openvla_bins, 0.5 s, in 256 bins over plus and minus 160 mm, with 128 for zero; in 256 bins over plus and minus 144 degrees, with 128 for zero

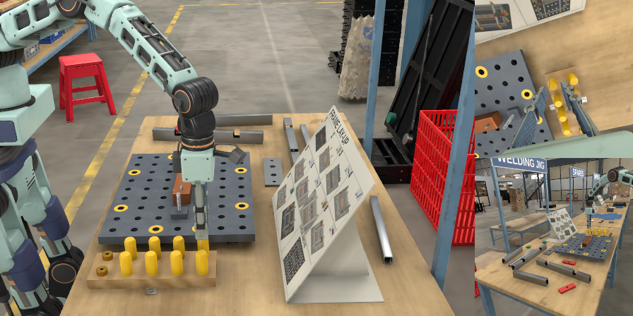R -74 139 1120, 2 91 42, 0 42 -91, 37. Base. Camera 1523, -2 -91 -42

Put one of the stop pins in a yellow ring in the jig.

128 136 134 128 128 128 68 128 128 128
